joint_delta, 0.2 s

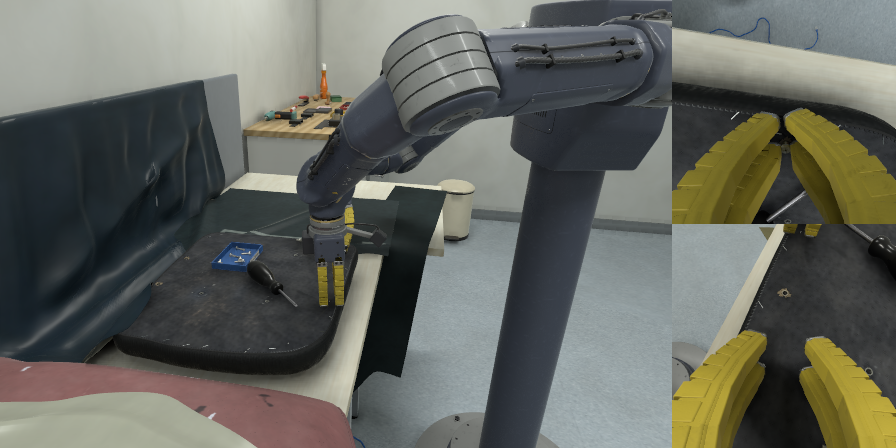R joints 36 30 -53 101 -121 71 -65, 521 3 95, 1 77 -64, 100 1 2, 31. L joints 92 34 -127 104 -113 66 -125, 529 205 83, -5 0 -100, -3 100 0, 4. Camera 548 957 563, -3 -92 -39, -100 3 1

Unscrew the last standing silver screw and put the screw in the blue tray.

R498498499493502500497499 L466514548491484522757496
